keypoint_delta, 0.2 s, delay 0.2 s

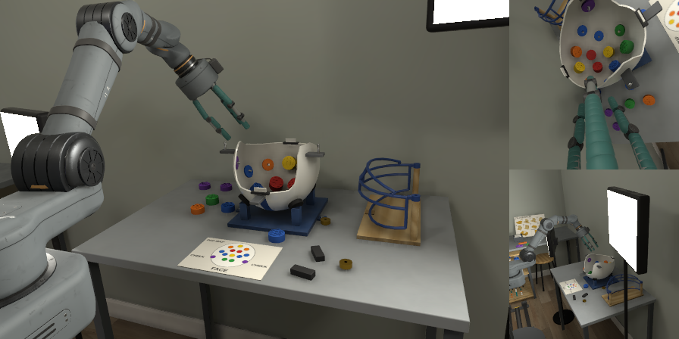R -63 188 1056, 55 81 20, -16 33 -93, 61. Base. Camera 437, -2 29 96, 100 7 0

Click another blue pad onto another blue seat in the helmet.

R459533508489512494525481484 B500500500
